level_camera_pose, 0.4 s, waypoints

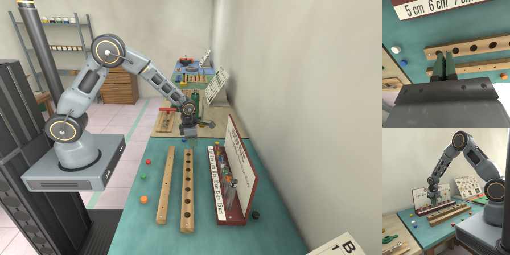R 19 484 698, 17 99 0, 1 0 -100, 4. Base. Camera 1388, 1 50 87, 100 -2 0
R505621424517599500501500400004 B500500500

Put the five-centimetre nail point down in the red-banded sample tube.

R535618439517598500501500400000
